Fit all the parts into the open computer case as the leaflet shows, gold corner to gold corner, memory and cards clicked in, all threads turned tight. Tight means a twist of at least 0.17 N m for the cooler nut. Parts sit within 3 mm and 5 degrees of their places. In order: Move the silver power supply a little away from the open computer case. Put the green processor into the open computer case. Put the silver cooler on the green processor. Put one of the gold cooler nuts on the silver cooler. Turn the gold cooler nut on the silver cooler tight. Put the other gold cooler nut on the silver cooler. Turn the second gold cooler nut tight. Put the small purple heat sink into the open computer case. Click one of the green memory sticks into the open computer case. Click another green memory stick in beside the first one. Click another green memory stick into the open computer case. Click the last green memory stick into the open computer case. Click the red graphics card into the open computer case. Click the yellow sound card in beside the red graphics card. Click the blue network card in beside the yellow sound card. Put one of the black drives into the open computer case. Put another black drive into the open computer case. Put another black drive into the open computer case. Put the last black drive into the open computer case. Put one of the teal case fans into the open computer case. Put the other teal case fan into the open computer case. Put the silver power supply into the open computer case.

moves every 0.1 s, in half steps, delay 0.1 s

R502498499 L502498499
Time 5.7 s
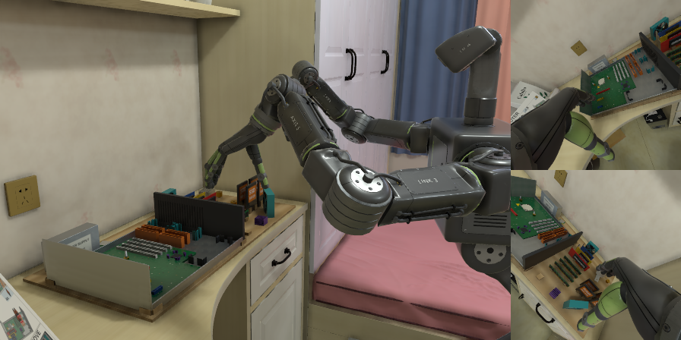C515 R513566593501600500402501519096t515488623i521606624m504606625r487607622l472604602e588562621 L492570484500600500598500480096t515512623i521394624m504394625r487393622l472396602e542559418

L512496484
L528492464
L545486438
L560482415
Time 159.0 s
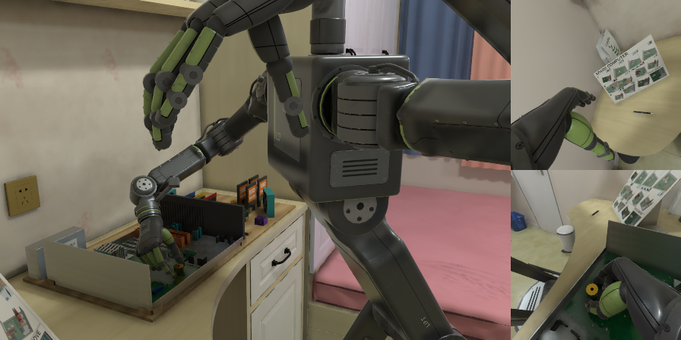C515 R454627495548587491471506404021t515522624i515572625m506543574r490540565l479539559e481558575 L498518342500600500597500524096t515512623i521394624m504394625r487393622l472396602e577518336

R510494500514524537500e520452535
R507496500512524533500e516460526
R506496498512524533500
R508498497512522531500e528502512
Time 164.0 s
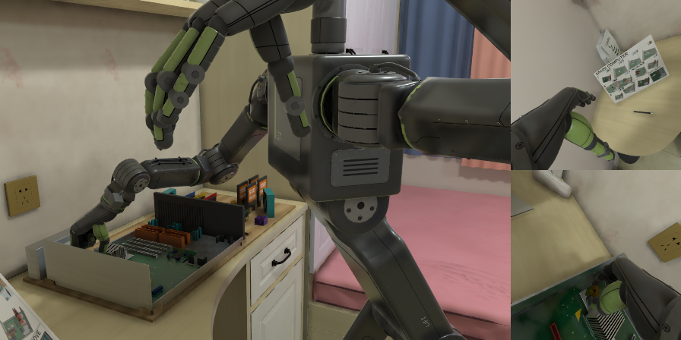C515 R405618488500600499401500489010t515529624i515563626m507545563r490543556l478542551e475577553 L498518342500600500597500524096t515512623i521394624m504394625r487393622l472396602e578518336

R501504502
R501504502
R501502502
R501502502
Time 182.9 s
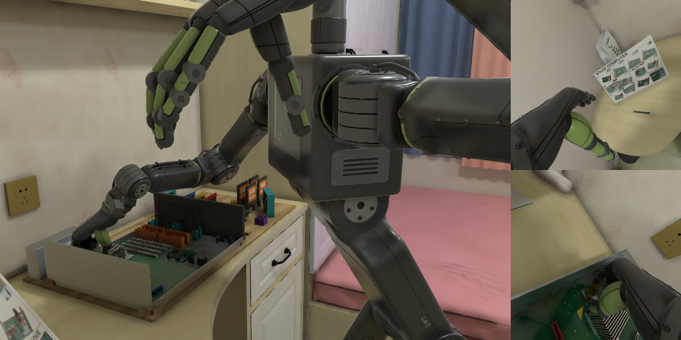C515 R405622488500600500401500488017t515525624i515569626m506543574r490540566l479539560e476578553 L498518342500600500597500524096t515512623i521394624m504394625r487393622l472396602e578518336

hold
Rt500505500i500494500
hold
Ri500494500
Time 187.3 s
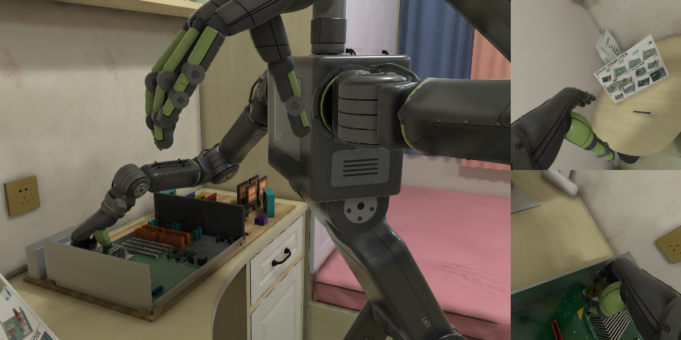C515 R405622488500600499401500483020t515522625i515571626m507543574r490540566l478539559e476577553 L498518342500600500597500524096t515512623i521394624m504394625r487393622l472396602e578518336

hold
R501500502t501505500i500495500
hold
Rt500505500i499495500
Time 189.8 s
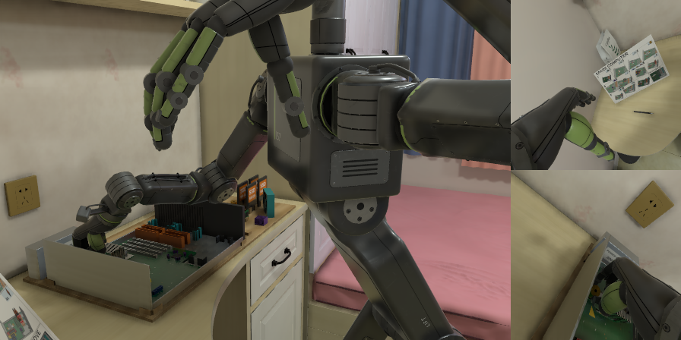C515 R405622487499600499411500546006t506532623i518562625m507545563r490542556l478542551e475586536 L498518342500600500597500524096t515512623i521394624m504394625r487393622l472396602e577518336

R503498505500520497500
R503498505502520499500t521539479
R505498507502518499500e492498486
R506500508502512499500
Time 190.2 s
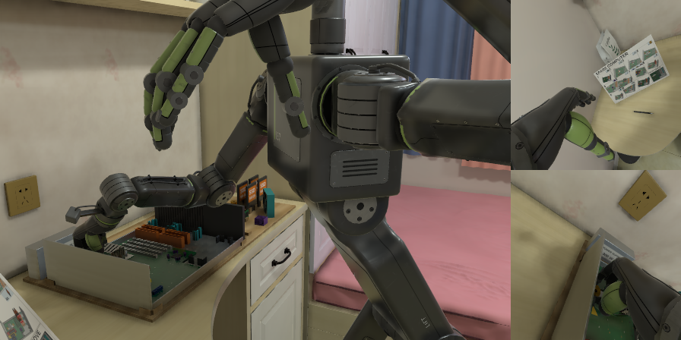C515 R405622487499600499418500558006t509532623i518562625m507545563r490543556l478542551e474587532 L498518342500600500597500524096t515512623i521394624m504394625r487393622l472396602e578518336

Rt497526485
Rt492507498i506469481
Ri506471482
hold
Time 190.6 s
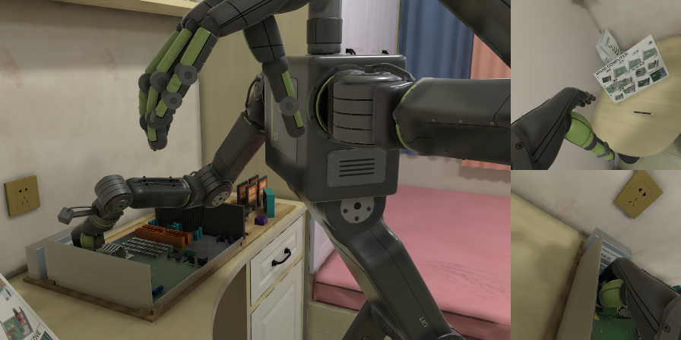C515 R403622488498600499422499562000t527560612i517552623m507545563r490543556l478542551e473586531 L497518342500600500597499524096t515512623i521394624m504394625r487393622l472396602e578518336

Rt493507496
Rt495506497
Rt494501500i505475486m500500501r500500501l500500501
Rt491483507i501494496m500500502r500500503l501499503
Rt488465511i498514501m500497508r500498508l501498507
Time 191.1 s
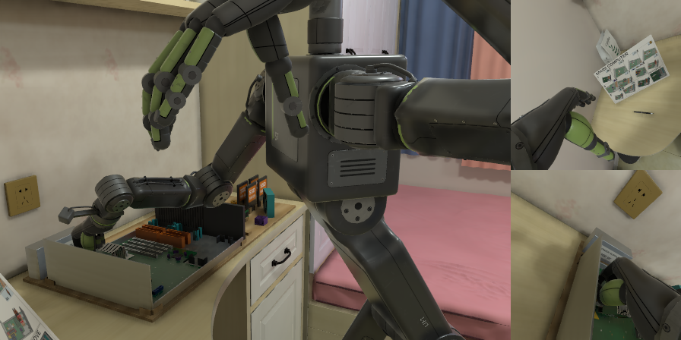C515 R403622488498600499422499562000t528560613i517553623m507545563r490543556l478542551e473586531 L497518342500600500597500524096t515512623i521394624m504394625r487393622l472396602e578518336

Rt488462511i497519502m499499506r500498505l500498505
Rt490468508i498519501r500499503
Rt487470506i498511501m500500502r500500502l500500502
Rt489479501i500502500m500500502
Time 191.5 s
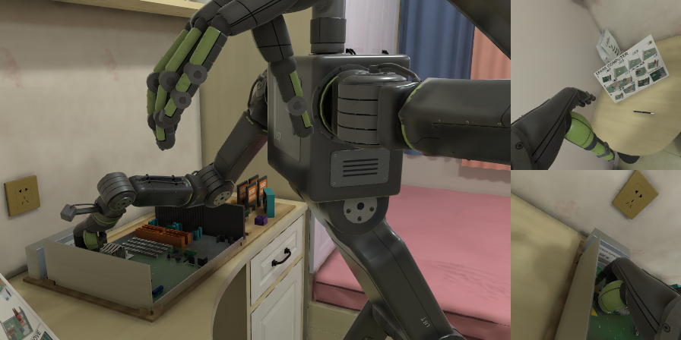C515 R405621488499600500422500562011t521532623i515571625m506544569r490541562l478539557e473586531 L498518342500600500597500524096t515512623i521394624m504394625r487393622l472396602e578518336

Rt498496500i500498500m500500505r500500502
R497498500t502504500m500500502r500500502l501500501
Rt503507500i501498500m500500502
Rt501505500m500500501
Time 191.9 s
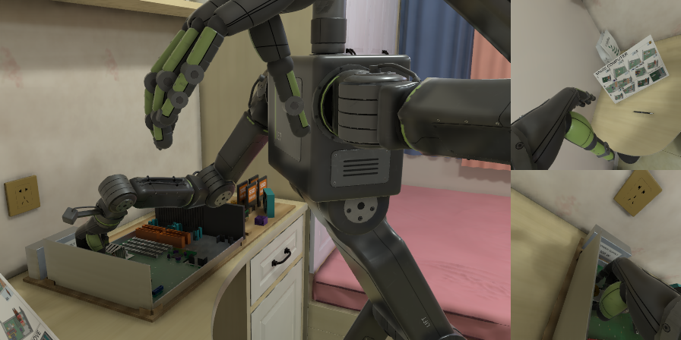C515 R405622488500600500422500562027t514517625i515574625m506543573r490541565l478540559e474586531 L498518342500600500597500524096t515512623i521394624m504394625r487393622l472396602e577518336

Rl500500501
Rt500501500i500499500
R501498502
Rt501502499
Rt501510498i501492499m500500499r500500499l500500499
R501496502498494501500t500503500i500498500m500501500r500499500l500499500
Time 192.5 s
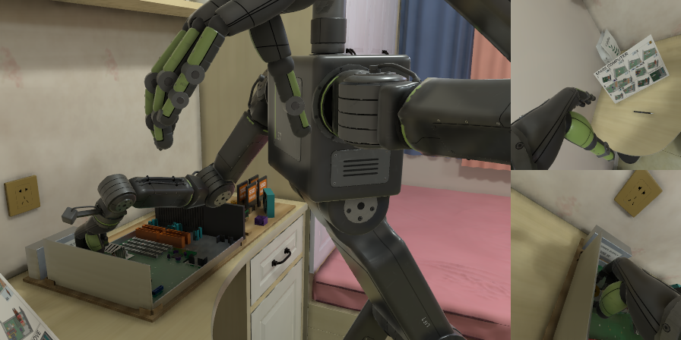C515 R405622488500600500421500562020t515523624i515572625m506543574r490541566l478539560e473586531 L498518342500600500597500524096t515512623i521394624m504394625r487393622l472396602e577518336

R502496503498470501500t501511498i501489498m500500498r500500499l501500498
R503498505500448500500t499495501i499503501m500500501r500500501l501500500
R503500505500440500500m500500501r500500501
R502498503498446501500t499492501i499505501l500500501
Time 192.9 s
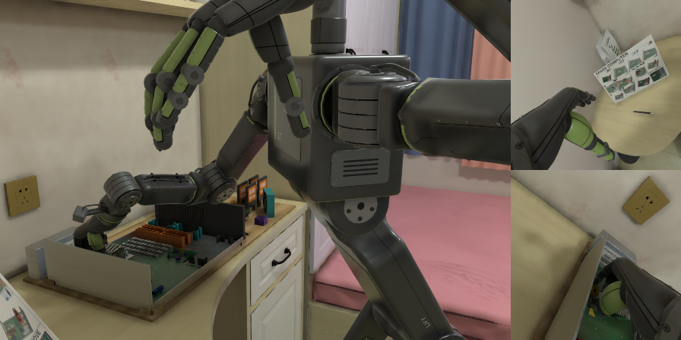C515 R405622488500600500410500544011t516529623i516566625m506543573r490540565l479539559e475585537 L498518342500600500597500524096t515512623i521394624m504394625r487393622l472396602e577518336

R501498502498468501500t500497500
hold
hold
hold
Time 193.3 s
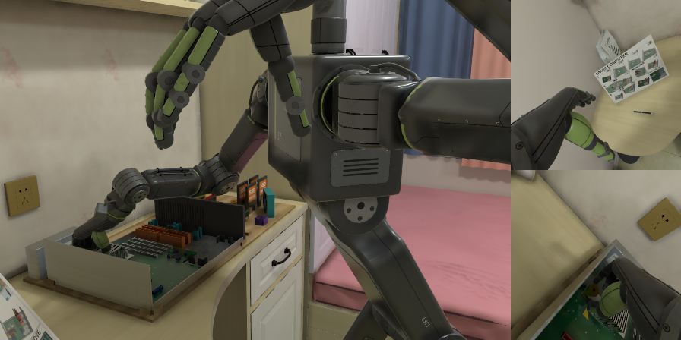C515 R406622488499600499402500519020t515522624i515571626m506544574r490540566l479539559e476583545 L498518342500600500597500524096t515512623i521394624m504394625r487393622l472396602e578518336

Rt500505500i500494500
hold
Rt500505500i500494499
Rt500504500i500493499
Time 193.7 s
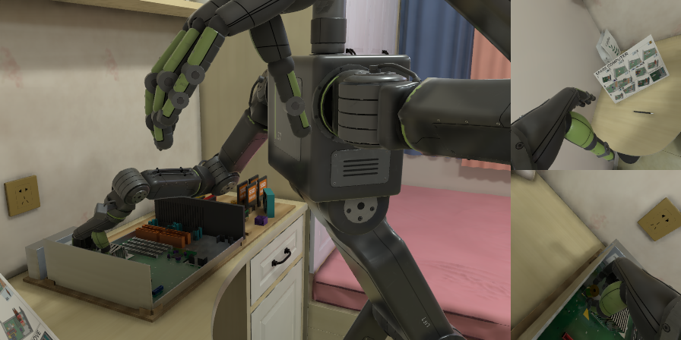C515 R406622488499600499402500520015t515526624i515567626m506544574r490540566l479539559e476583545 L498518342500600500597500524096t515512623i521394624m504394625r487393622l472396602e578518336

Rt500503500i500499500
Rt500504500
Rt501510498i502489497m500500499r500500499
Rt502524491i504474490m500500497r500500497l500500498
Rt504537482i507462480l501500497
Rt505537481i508462479m500500497r500500497
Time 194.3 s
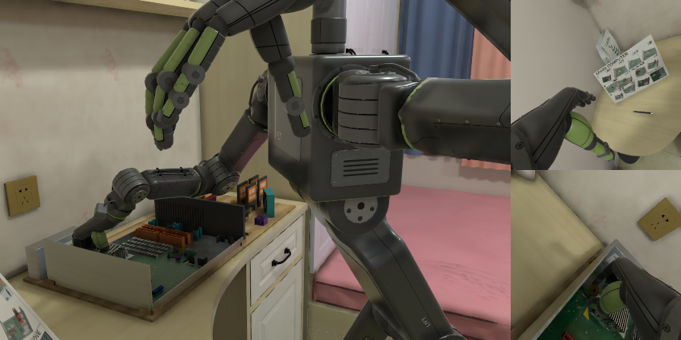C515 R405622488499600499402500520009t515530624i515564625m506544573r490540565l479539559e476583545 L498518342500600500597500524096t515512623i521394624m504394625r487393622l472396602e578518336

R502498503500506500500t506538481i508461479m500500497r500500497l501501497
R502498503500520500500t507537482i508462480m500500497r500500497
R500498503500534500500t506535484i507463481m500500497r500500497l500500498e491508470
R500498503500538500500t508537482i508461479m500500497r500500497l500500498
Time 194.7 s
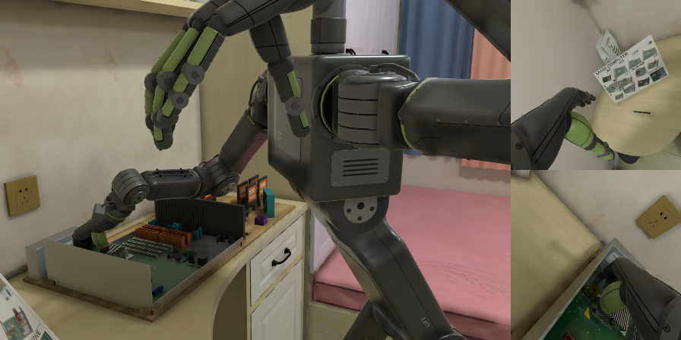C515 R405622488499600499404500529007t513531624i516563625m507544569r490540561l479540555e475584541 L498518342500600500597500524096t515512623i521394624m504394625r487393622l472396602e578518336

R502498503502538499500t509538481m500500497l500500498
R503498505502536499500m500500497r500501497l500501498
R503498508500532500500m500500497l500501498
R504498509500526500500
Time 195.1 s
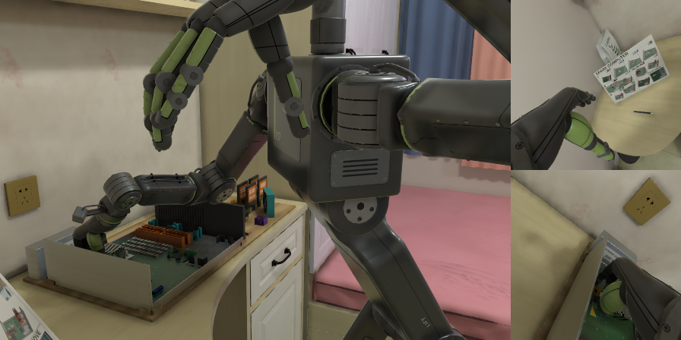C515 R405622487499600499414500551006t514533623i516563625m507544565r490540558l479540553e474586535 L498518342500600500597500524096t515512623i521394624m504394625r487393622l472396602e578518336

R507498510502524499500
R507498510502524499500m500501499r499501499l500501499
R507498510500522497500
R507498510500522497500t512536482r500502499
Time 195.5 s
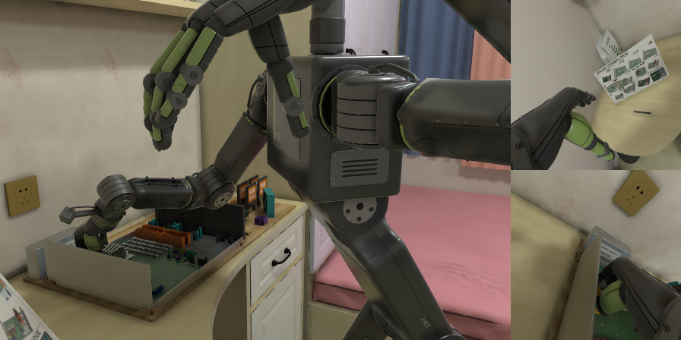C515 R405622487499600499425500566005t511533623i517562625m507544563r490541557l478541551e474587529 L498518342500600500597500524096t515512623i521394624m504394625r487393622l472396602e578518336

R507498510502520499500
R508498511502520499500
R508498511500520497500
R510498510500520497500t514537481i506464480
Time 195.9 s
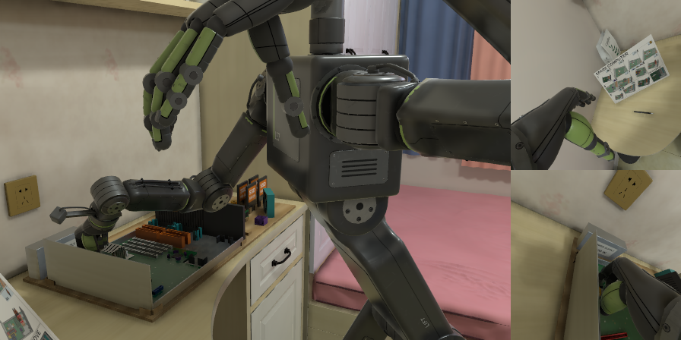C515 R404622487499600499436500577005t510533623i517561625m507545563r490543556l478542551e473587524 L498518342500600500597500524096t515512623i521394624m504394625r487393622l472396602e578518336

R510498510502518499500
Rt516537481
hold
hold
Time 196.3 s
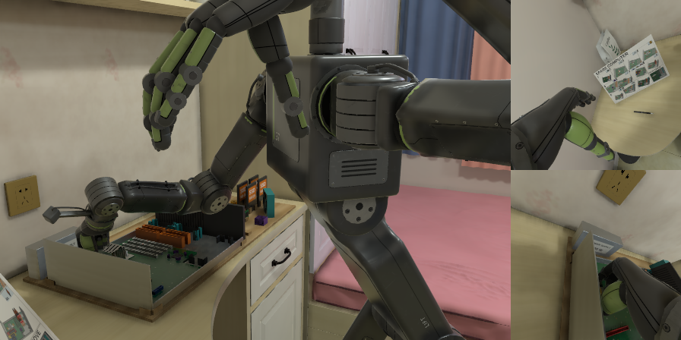C515 R404622487498600499442500581005t509533623i518561625m507545563r490543556l478542551e472587522 L497518342500600500597500524096t515512623i521394624m504394625r487393622l472396602e578518336

Rt512526490i502474489
Rt503506498i500494498
Rt499499500i499502500
Rt499496500i499503500
